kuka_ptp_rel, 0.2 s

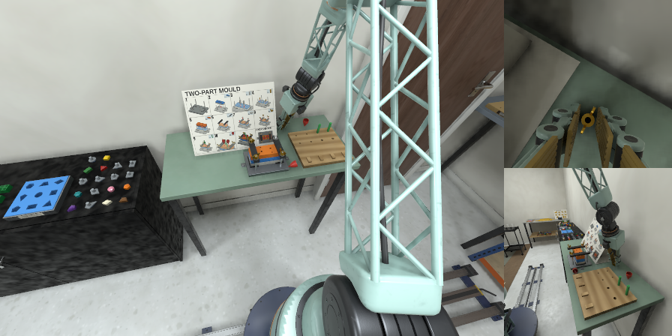R joints 14 48 102 44 18 -78, 902 -142 31, 33 14 -94, 40 -92 0, 24. Torso joints 161. Camera 56 195 726, 63 -13 -76, -20 -98 0

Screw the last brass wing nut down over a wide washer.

GRIP(9.0)
